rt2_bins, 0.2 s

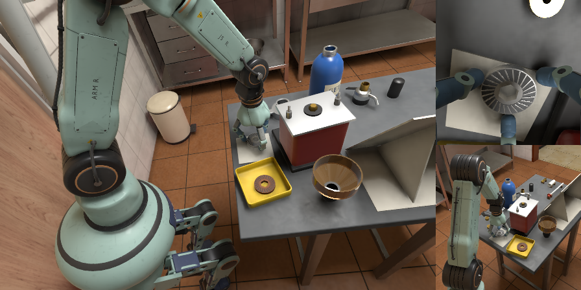R 378 25 19, -1 0 -100, 80 -60 -1, 61, tips 0 -36 147, 34 20 146, -34 20 147. Base. Camera 150 -438 583, 15 66 -73, 89 -41 -20

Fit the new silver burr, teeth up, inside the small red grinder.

0 128 128 128 128 128 128 181 128 131 128 127 127 128 129 127 128 128 128 128
